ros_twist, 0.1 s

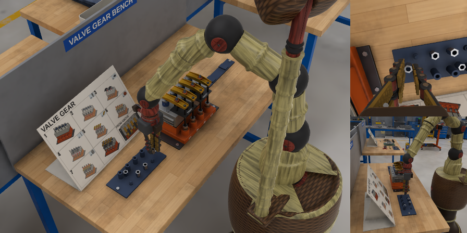R 485 212 67, 1 0 -100, -3 100 0, 16. Base. Camera -424 941 1451, 50 -47 -72, -70 -71 -2

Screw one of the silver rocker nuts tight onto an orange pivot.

twist: {linear: {x: -0.058, y: -0.108, z: 0.202}, angular: {x: 0.03, y: -0.04, z: -0.21}}
gripper: {position: 0.009}
cmd_vel: {linear: {x: 0.000, y: 0.000}, angular: {z: 0.00}}
